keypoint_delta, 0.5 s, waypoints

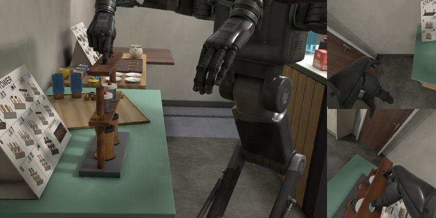R -161 208 1082, 0 100 1, -2 1 -100, 55, tips 16 0 125, 15 94 126, 6 45 63, -10 43 55, -22 42 51. L 121 184 753, 0 100 0, 69 0 72, 96, tips 15 12 123, 21 -106 124, 4 -106 125, -13 -107 122, -28 -104 102. Base. Camera 528, 1 31 95, 100 -4 0

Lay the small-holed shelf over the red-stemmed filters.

R499504502501501482501500512t501541497i503458496m500500500r500500500l500500500 L500499500 B500500500
